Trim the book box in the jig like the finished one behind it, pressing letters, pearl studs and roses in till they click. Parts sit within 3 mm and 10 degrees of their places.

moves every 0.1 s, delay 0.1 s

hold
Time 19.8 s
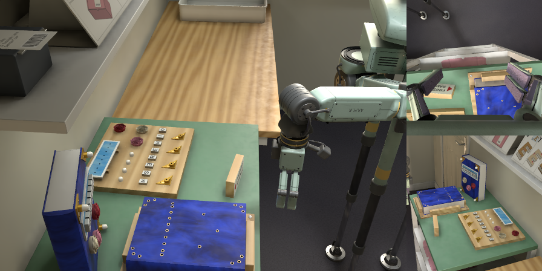C535 R548682447500600500480500402120e630639480

Re499505498
Re497514494
Re497519493
hold
hold
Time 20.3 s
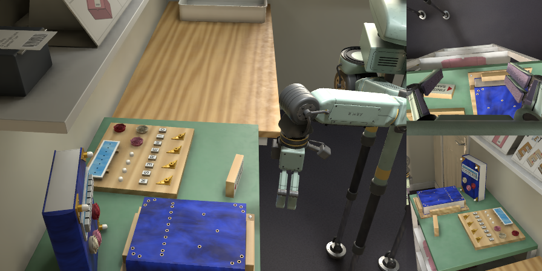C535 R548682447500600500480500402120e629645478

hold
B501501500
B503505501
B507512503
B511519506
B515525507
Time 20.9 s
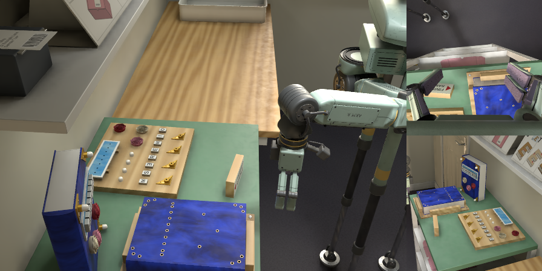C535 R545681442500600500481500402120e626645473

B518530508
B521535510
B523539511
B525541511
B525541511
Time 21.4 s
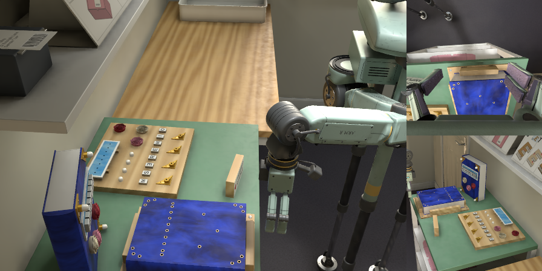C535 R536682423500600500484500401120e615645455

B524540512
B523539512
B522537510
B520533509
B516527508
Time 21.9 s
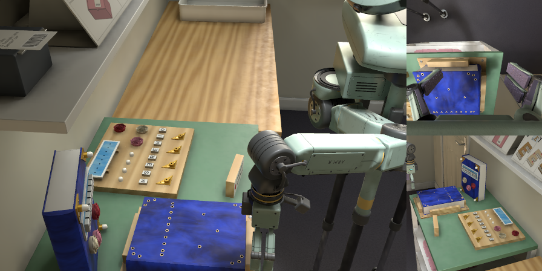C535 R525682400500600501488501401120e603645435

B513521506
B509515504
B505508502
hold
hold
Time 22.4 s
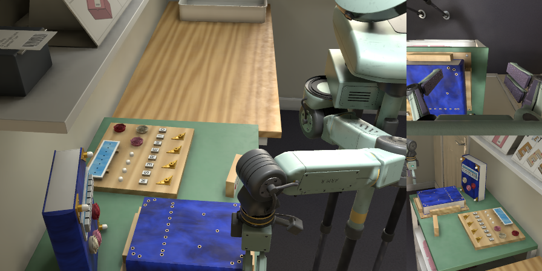C535 R521682390500600501490501400120e599645428

hold
hold
hold
R493500508500502500460
R485500518500504500460
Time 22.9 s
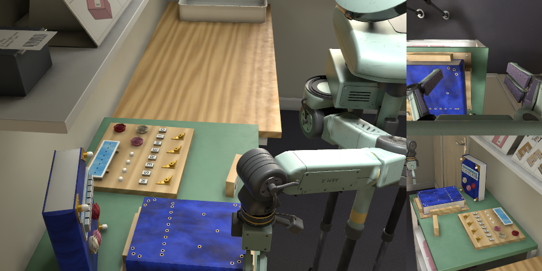C535 R520682391500600501489500401120e599645428

R474501530499508500460
R466501539500511500460
R460500546500514500460
R456500551500517500466
R455501553500519500500
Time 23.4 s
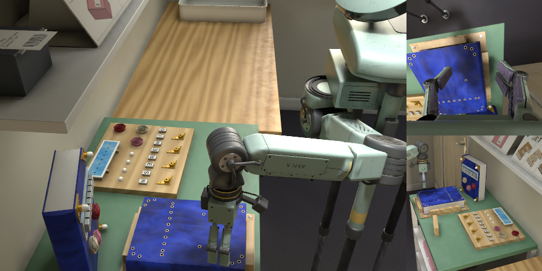C535 R502682412500600500468500405082e588643428

R456501551501520500500
R456501551501521500500
R457501551500521500500
R455501553500523501500e453503507
R456501551501523501500
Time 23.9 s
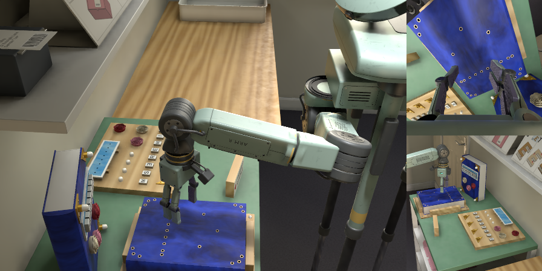C535 R479682440500600500434500425066e566642430

R456501551501523500500
R456501551500522500500
R455501552500523501500
R455501552500523501500
R456501551500522501500
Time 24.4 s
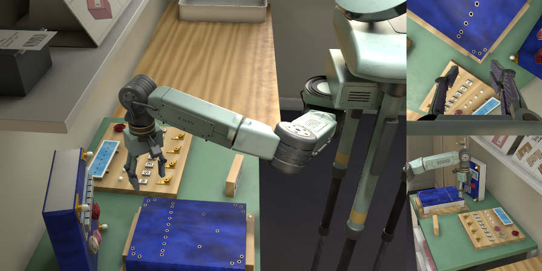C535 R456683467501600500409501458066e539643441

R455501552500522501500
R456501551500521501500
R456501550500519501500
R456502551500518501500
R456504551500517501500
